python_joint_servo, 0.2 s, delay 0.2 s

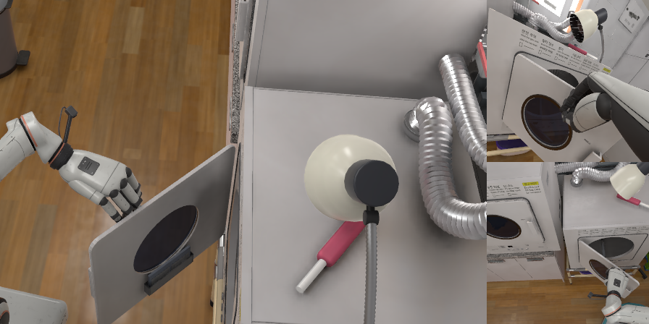R joints -89 -12 127 149 -98 -23, 298 363 1012, 42 10 -90, 88 -28 37, 0, tips 20 60 173, 31 73 178, 5 72 177, -18 73 173, -39 77 155. Torso joints 384. Camera 637 -673 2492, -5 64 -77, 98 19 9
arm.servo_j([-1.547, -0.213, 2.212, 2.598, -1.711, -0.393])
arm.gripper.move(0.000)
arm.move_thumb(0.020, 0.060, 0.173)
arm.move_index(0.031, 0.073, 0.178)
arm.move_middle(0.005, 0.072, 0.177)
arm.move_ring(-0.018, 0.073, 0.173)
arm.move_little(-0.039, 0.077, 0.155)
torso.move(0.384)

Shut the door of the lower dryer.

arm.servo_j([-1.371, -0.266, 2.340, 2.427, -1.675, -0.388])
arm.gripper.move(0.001)
arm.move_thumb(0.021, 0.070, 0.170)
arm.move_index(0.031, 0.067, 0.176)
arm.move_middle(0.005, 0.070, 0.176)
arm.move_ring(-0.018, 0.074, 0.173)
arm.move_little(-0.039, 0.077, 0.154)
